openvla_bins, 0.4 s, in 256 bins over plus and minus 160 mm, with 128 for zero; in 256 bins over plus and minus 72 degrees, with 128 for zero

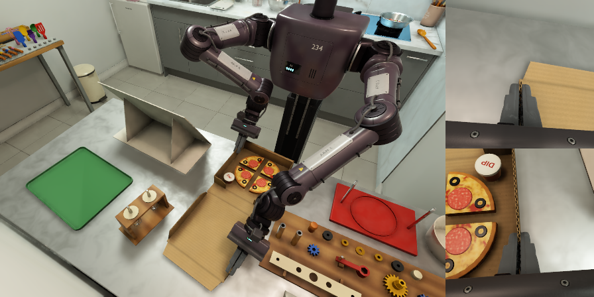R 61 6 971, -35 91 22, -83 -41 37, 2. L 25 341 657, -51 86 4, -82 -50 27, 2. Base. Camera 750, 0 -68 -73

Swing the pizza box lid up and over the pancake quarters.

125 132 125 127 128 128 0 135 89 99 133 134 130 0 128 128 128
